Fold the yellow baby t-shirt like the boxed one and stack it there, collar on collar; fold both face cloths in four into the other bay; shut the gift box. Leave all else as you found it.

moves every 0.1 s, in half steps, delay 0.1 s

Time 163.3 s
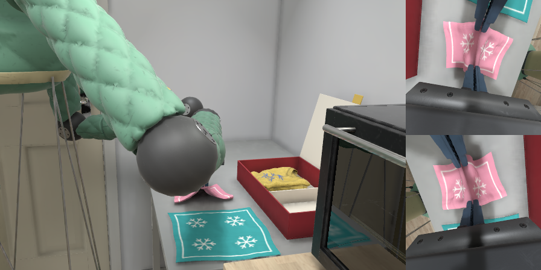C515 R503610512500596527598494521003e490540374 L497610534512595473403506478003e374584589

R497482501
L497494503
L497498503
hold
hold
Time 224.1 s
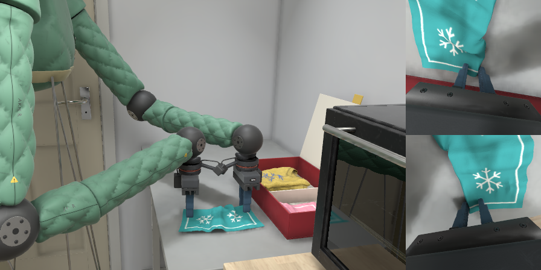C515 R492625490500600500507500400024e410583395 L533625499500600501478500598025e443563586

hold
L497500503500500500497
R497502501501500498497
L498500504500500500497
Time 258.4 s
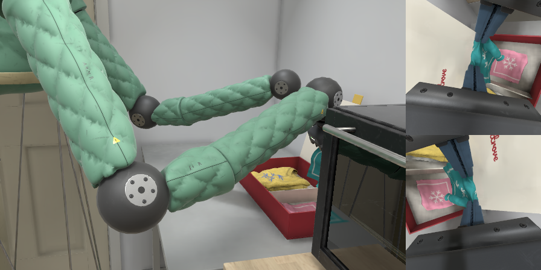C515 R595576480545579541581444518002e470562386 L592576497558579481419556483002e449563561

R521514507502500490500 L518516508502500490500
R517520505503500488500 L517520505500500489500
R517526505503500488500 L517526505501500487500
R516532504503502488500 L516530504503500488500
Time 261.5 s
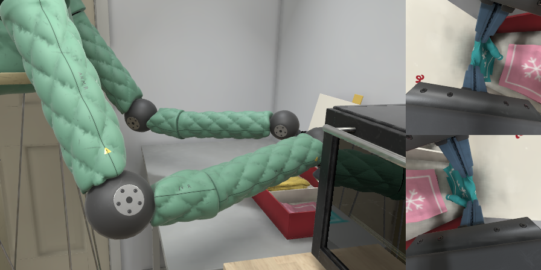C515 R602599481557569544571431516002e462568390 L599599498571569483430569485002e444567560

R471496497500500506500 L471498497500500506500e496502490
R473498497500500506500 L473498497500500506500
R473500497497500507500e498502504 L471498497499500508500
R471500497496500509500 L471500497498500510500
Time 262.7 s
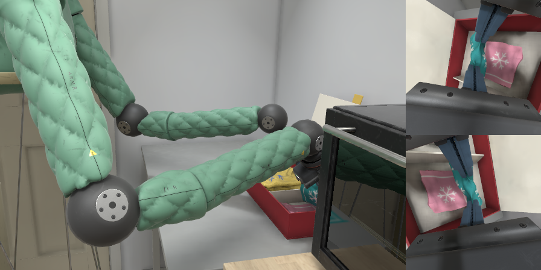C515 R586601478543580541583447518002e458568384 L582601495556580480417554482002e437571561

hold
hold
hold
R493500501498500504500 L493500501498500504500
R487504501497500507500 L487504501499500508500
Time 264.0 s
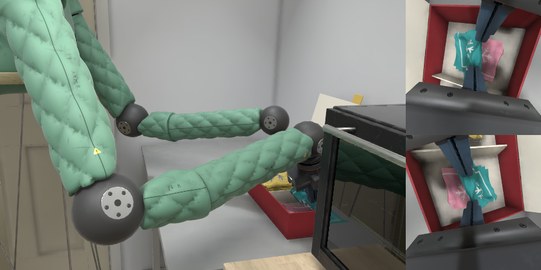C515 R576609477522591536593470520002e460568386 L572609494535591476407530480002e438571559

R479514498496500514500 L480512500496500514500
R481514499496500514500 L481514499496500514500
R481516499496500514500 L481516499496500514500
R483516499496500514500 L481516499496500514500
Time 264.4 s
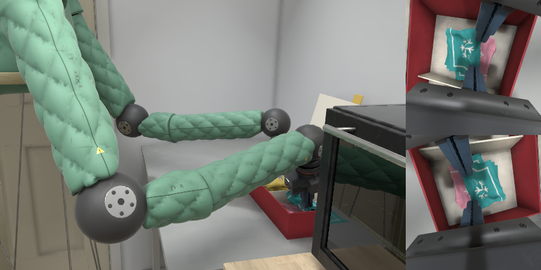C515 R573612477513593534595479521002e461567386 L569612494526593474405521479002e438571557

R481518499496500514500 L480516500498500514500
R480516500496500514500 L480516500499500513500
R481516499496500514500 L482516501497500512500
R485514500497500512500 L485516500497500512500
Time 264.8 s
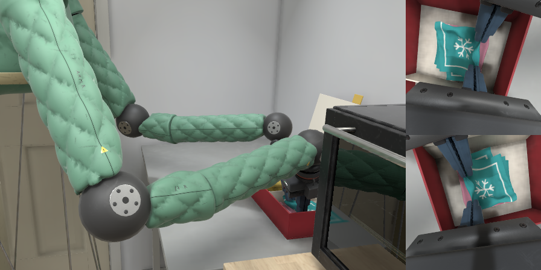C515 R569617477503595532597490521002e462567388 L565617493516595472403511479002e438570556

R487512501498500510500 L487512501498500510500
R489510500499500508500 L487510501499500508500
R489506500500500506500 L489508500498500506500
R491502501498500504500 L493504501498500506500
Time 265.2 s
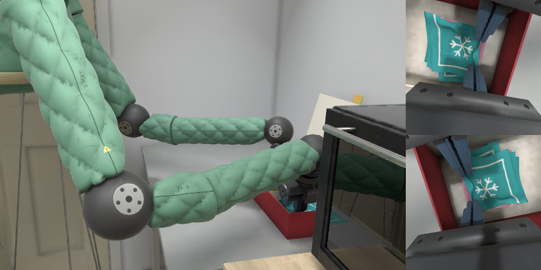C515 R567619476498595531598495521002e463567389 L564619493511595471402505479002e439570555

R496500500
R497498501
hold
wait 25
R497496501499496502500 L496496500500498500500
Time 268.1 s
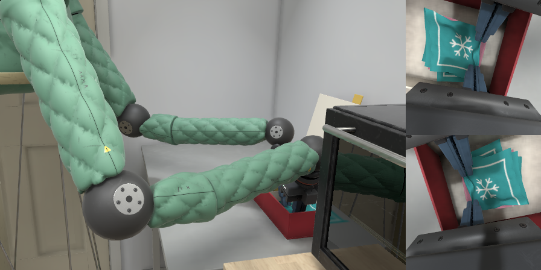C515 R567620476497595531598496521002e463567389 L563620493510595470402504479002e439570555

R498496499499492502500 L494496500500494500500
R498496499499490502500 L492496499499490502500
R498496499498488504500 L490494498498486504500
R498494499498484504500 L489494495500484504500
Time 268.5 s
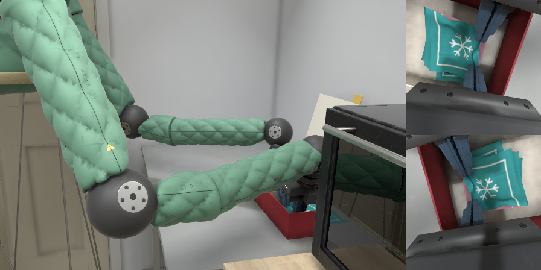C515 R567619476493595530596498528002e465566389 L562619493511595470404502472002e437571554

R498494499498482504500 L489494495500482504500
R499494497498482504500 L488494497498482504500
R498492499498482504500 L488494497498482504500
R498494499498484504500 L488494497498484504500
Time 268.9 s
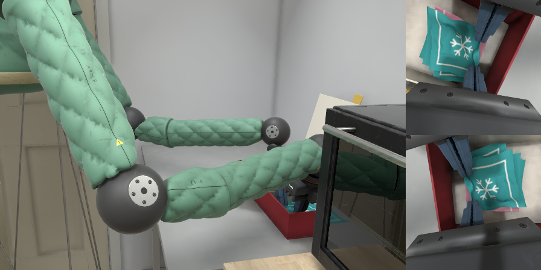C515 R567619476487595528591501541002e470564389 L560619492512595471409499459002e435573551

R498494499498486504500 L491494496498486504500
R497494501499488502500 L492496499499490502500
R497496501499492502500 L492496499499492502500
hold
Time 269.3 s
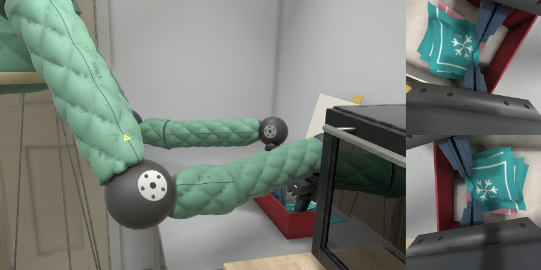C515 R567619476482595526587503549002e472562389 L559618491512595472412497452002e433574550

hold
hold
R498490504499500497500 L499494502497500497500
R500486504497500497500 L500490504493500495500
R500480504495500496500 L500486506492500494500
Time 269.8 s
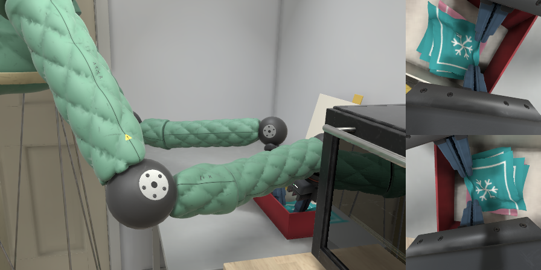C515 R567618476483595525587503549002e473562389 L559618491513595470412497452002e432574550

R500476506495502496500 L501484507490502492500
R501472509493502495500 L503482508489502491500
R502470510493502495500 L505480509487502490500e496502498
R504466510494504493500 L505478509485504489500
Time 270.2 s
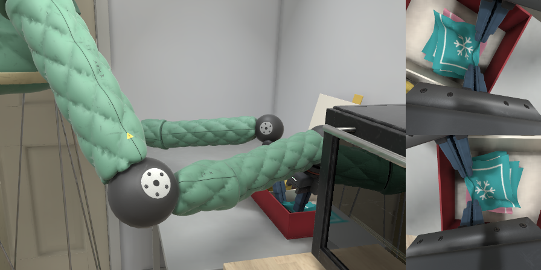C515 R568613477486597521588502548002e474561389 L560615492518591463412499453002e429576551

R502466510492504492500 L505478509483504489500
R503466508492504494500 L507476509483504489500
R502464510492504494500e516496518 L507476509482504490500
R505464509492504494500 L507478509484504491500
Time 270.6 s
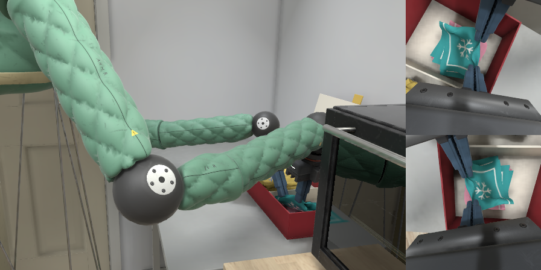C515 R569607479491598517589500545002e476560390 L562611494524584452410500456002e426577553

R504466510492504494500 L508478508484504491500
R504468510493504497500 L508478508484504491500
R504470510493504497500 L508480508483504493500
R507470509491506496500 L510480508483506493500
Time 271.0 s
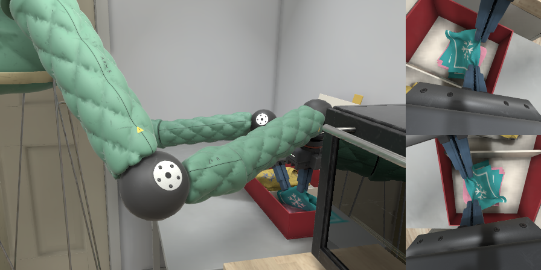C515 R570600481495599511591500542002e479559392 L564607495527577442409500458002e425577554

R506468511491506496500 L511480509483506493500
R506466511491506496500 L513480510483506493500
R509468510491506496500 L514478508482506492500
R509468510491508496500 L514478508482506492500
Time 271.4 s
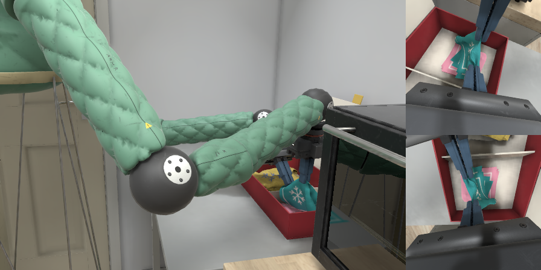C515 R572595483498600505592500538002e483557395 L567603497528567431407500463002e427576555

R509468510493506497500 L512480507483506493500
R506468511493506497500 L512478507485508494500
R509468510493506497500 L513476505485508494500
R507470509493508497500 L511478505485506494500
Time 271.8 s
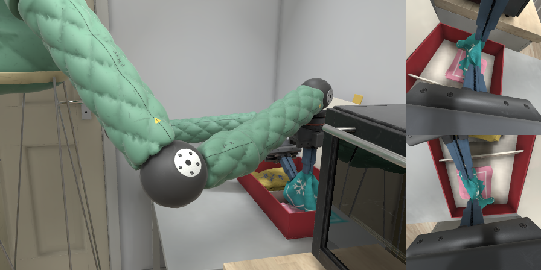C515 R575589485501600499594500534002e487556398 L571599498527557422405500467002e430575555

R505470509493506497500 L510478502487506495500
R504468506493506497500 L507476503488506497500
R505466504494506498500 L507474503488506497500
R504466506494506500500e529480514 L508474501488506497500
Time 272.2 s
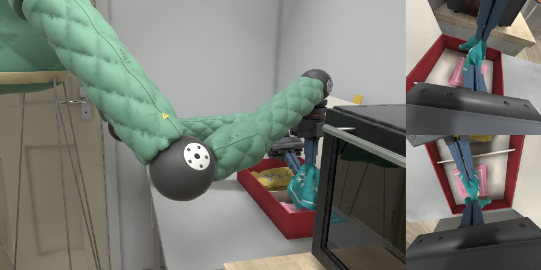C515 R577583487502600494596499529002e490554401 L573595499525548416404500472002e433573555

R504466506494506500500e538468503 L508474501488506497500
R507466505494506498500e539464499 L507474503489506495500
R504468506494506498500e534468501 L506474502491506496500
R502468505496506498500e531472504 L504476502492506499500
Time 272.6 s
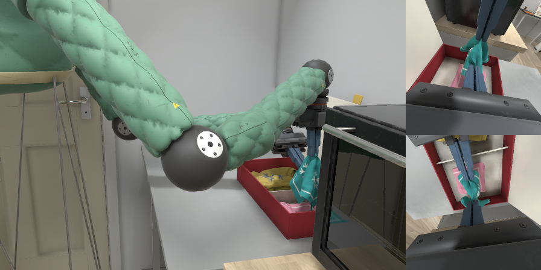C515 R578576488503599489597500524002e497548399 L576589499522539410403501476002e436572554

R501472503496504498500e528474505 L504478502492504499500
R499478502e524476504 L502484501494502498500
R498482504498502499500e523478503 L500488500496502498500
Re517484507
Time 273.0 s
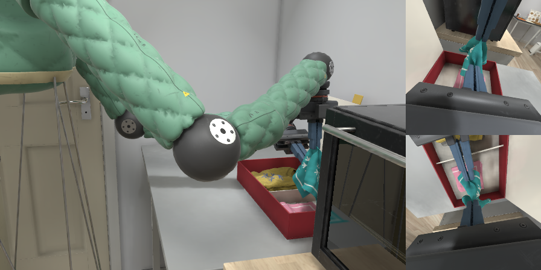C515 R579573488503599487597500522002e501543398 L577586499521534408402501478002e438570553

hold
hold
hold
hold
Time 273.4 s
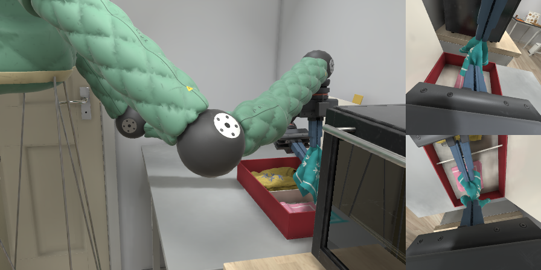C515 R579572488503599486598500522002e501542398 L577585499520534408402500478002e438570553

hold
hold
hold
L497498501500502500540
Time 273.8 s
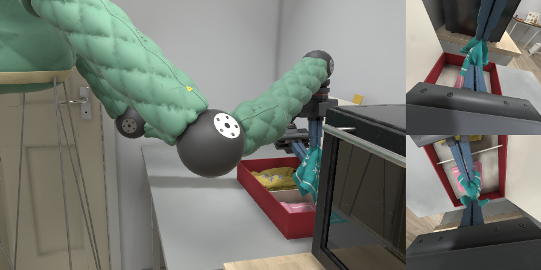C515 R579572488503599486598500522002e501542398 L577585499520534408402500478002e438570553

L497498501500502500540
L497498501500500500540
L496496500500500500540
R497496501 L496496500500500500540
